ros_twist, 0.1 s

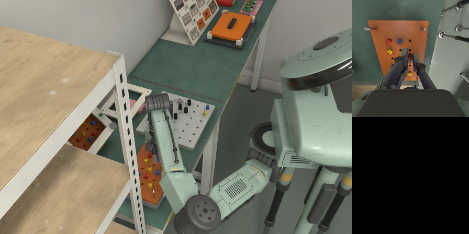R 574 -54 88, -1 0 -100, -95 32 1, 10. Base. Camera 451 755 1094, 6 -71 -71, -100 -8 0

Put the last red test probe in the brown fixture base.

twist: {linear: {x: -0.001, y: 0.006, z: -0.053}, angular: {x: 0.00, y: 0.00, z: 0.00}}
gripper: {position: 0.000}
cmd_vel: {linear: {x: 0.000, y: 0.000}, angular: {z: 0.00}}
